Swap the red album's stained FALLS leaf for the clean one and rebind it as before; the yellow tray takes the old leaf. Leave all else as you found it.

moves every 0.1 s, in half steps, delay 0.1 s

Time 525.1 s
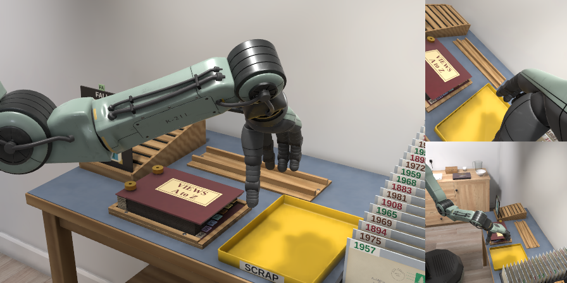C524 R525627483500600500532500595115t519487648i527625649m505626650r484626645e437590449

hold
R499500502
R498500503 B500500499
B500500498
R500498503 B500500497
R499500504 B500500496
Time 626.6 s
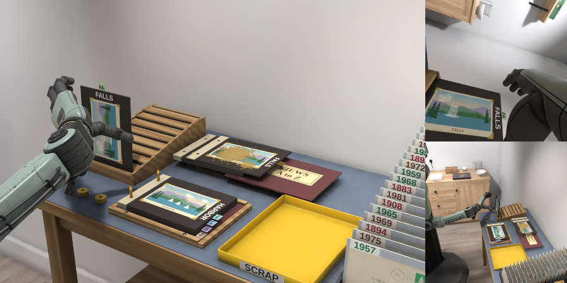C524 R439629560547522585420470552115t520463632i527649632m505649633r484650628e389638428

R489548529499502463500
R493548529500502465500
R494542527498502470500
R496530519498502477500
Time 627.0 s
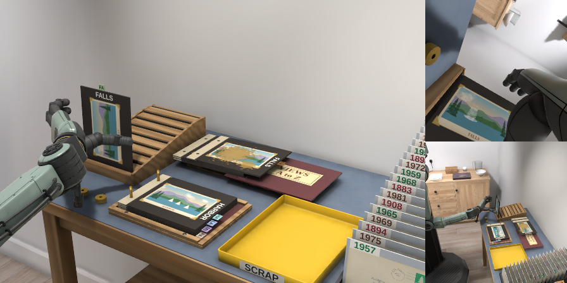C524 R438639567553509584416493554115t520463632i527649632m505649633r484650628e391638428

R498516510
hold
hold
hold
hold
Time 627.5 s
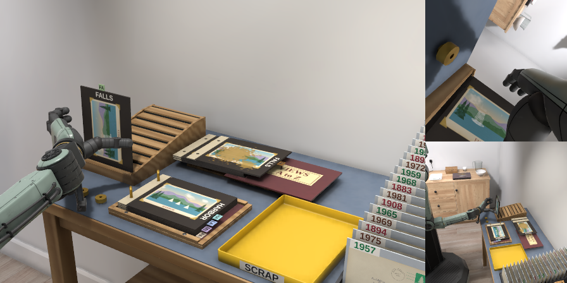C524 R437642569555505584416499555115t520463632i527649632m505649633r484650628e391638429

R506500513t500502503i500497502m500497502r500498502
R510502526500498500500t500502502i500498501m500499501
R513502529t500505503i500497502m500499501r500498502
R515502524t500501501i500501500
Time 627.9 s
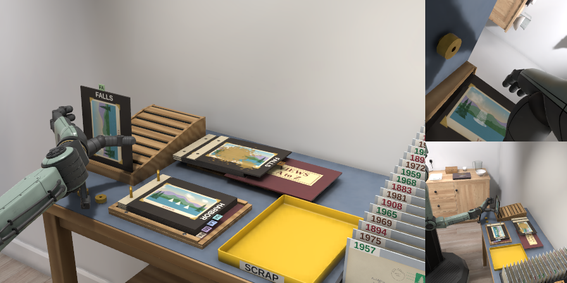C524 R438642572554505584416499554115t520464634i527647633m505648634r484648630e393638432

R508502514t500501500i500499500m500499500
Rt500503502i500498501m500498501
Rt500499500i500501500m500501500
Rt499500500i500500501m500500501
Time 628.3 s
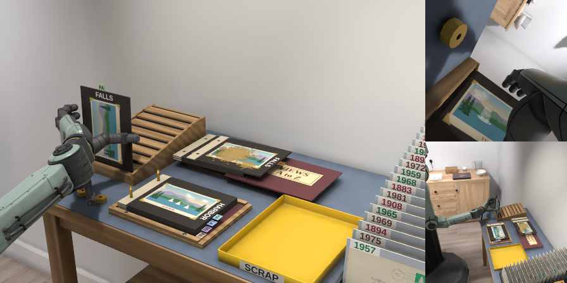C524 R440642575554505584416499554115t520468636i527646634m505647635r484647631e395638435

Rt500501501i500498501m500499500r500495504
Rt500505503i500495502m500497501r500495505
Rt500499500i500498502m500498502r500499501
Rt500501500i500496504m500495505r500498502
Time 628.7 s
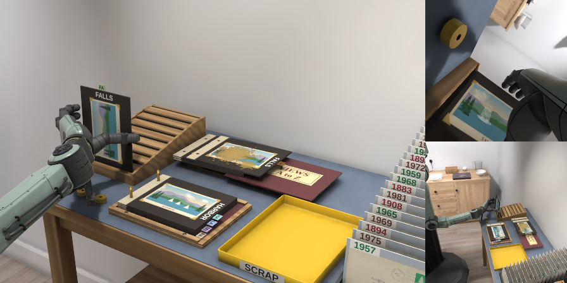C524 R440642575554505584416499554115t520469637i527644635m505646635r484643635e395638435

Rt500495497i500494506m500492507r500495504
Ri500490508m500490508
Rt500504502i500499500m500500499r500495503
Rt500510505i500500498m500502497
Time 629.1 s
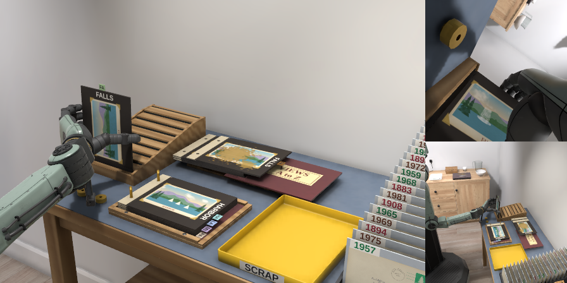C524 R440642575554505584416499554115t519465634i527638642m505638643r484639638e395638435

Rt500512506i500499499m500501497
Rr500498501
Ri500496501r500496501
R500500500t500506502i500494503m500497502
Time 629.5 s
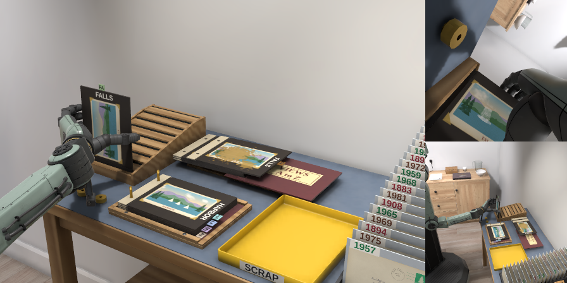C524 R440642575554505584416499554115t520473639i527639640m505640640r484638638e395638435

hold
Rt499506502r500497501
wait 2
R499498498502500499500
R496496495505502498500
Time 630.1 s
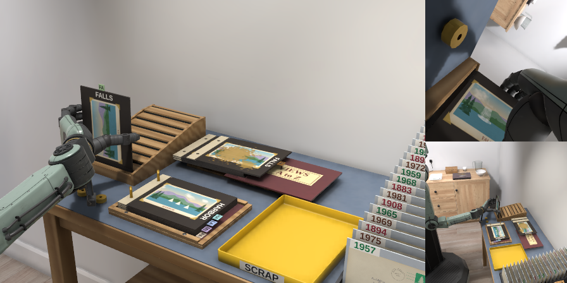C524 R440642575553505584416500553115t520474639i527639640m505640641r484639638e395638435

R495488493505502498500
R498478495503500497500
R499468498t497504502i500493503r501496502
R500464500
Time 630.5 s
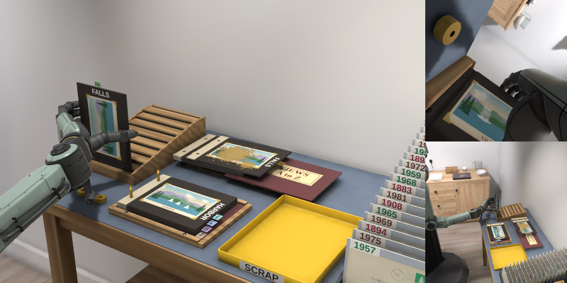C524 R439639574554502584416500554115t521474639i527639640m505640641r484639638e394638434

R500462500
R500466500t498504501i500494502r500495502
R500478500
hold
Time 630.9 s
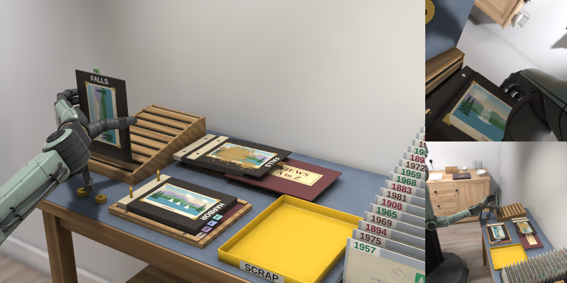C524 R439631574554502584416500554115t520473640i527638640m505639641r484638638e394638434

hold
R504498494498500505500
R507494486496502511500
R508492483494502511500
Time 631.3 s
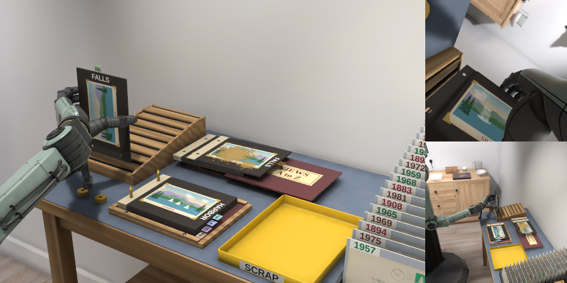C524 R440631573554504584416498554115t520474640i527639640m505639641r484638638e394638434

R508492483490502513500
R515490474487504519500i500493503r500494502
R522488462484506527500
R527490457481506530500
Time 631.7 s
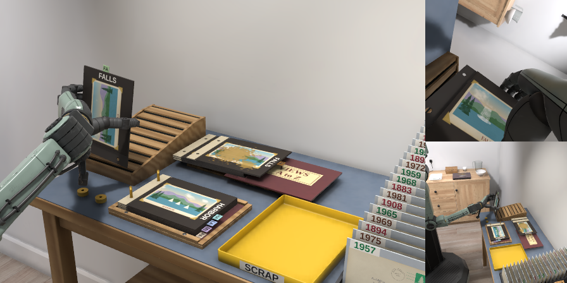C524 R442629567554518582418492556115t520474640i527639640m505639641r484638638e394638433

R530492458481504532500
R534496459481504532500
R536500458481506530500
R532504464484514529500
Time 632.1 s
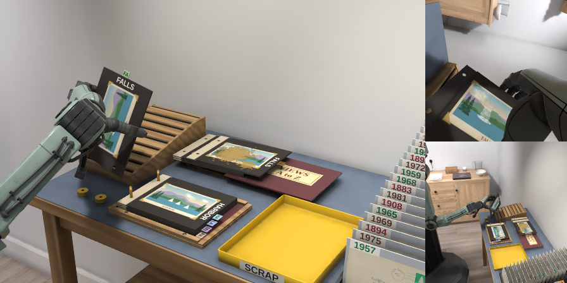C524 R449629558550542576423481561115t520474640i527639640m505639641r484638638e395638435

R525506473488520527500
R521506482490524526500
R520504485491526524500
R518506486493526523500
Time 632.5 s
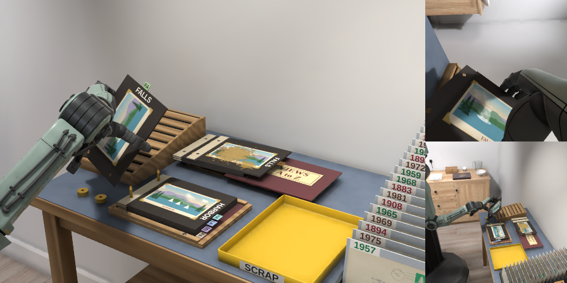C524 R455631551550559564438473574115t520474640i527638640m505639641r484638638e396638436

R518508486493526523500
R520510485491526524500
R522512486491526524500
R527514486493528525500i500492503m501499500r501494502
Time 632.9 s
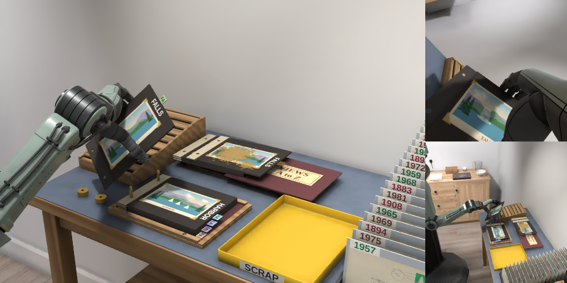C524 R459634548549572550459468586115t520474640i527638640m505639641r484638638e396638436

R528516483493528523500
R528518483493526523500
R528518483493526523500
R529518483493526523500
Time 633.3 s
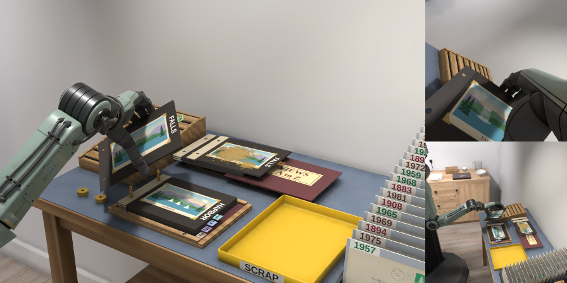C524 R465638544544583536484468593115t520474640i528638640m506640641r484638638e398638438

R530518484493526523500
R530520484491526524500
R529520483491526524500
R531518482493526523500
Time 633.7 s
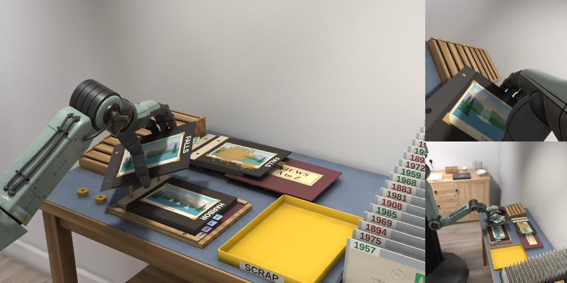C524 R471643539533592523509473596115t520474640i528638640m506640641r484638638e401638441

R531520482493526523500
R532520484493526523500
R530520484493526523500
R531520482491526524500
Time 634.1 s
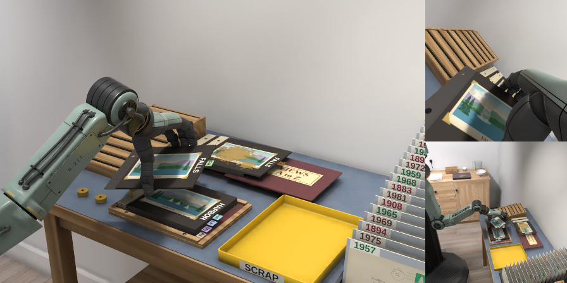C524 R478648535519597512532482593115t520474640i528638640m506640641r484638638e405637445

R529520483491526524500
R527516486493526523500
R521516488494522520500
R516522491496514511500
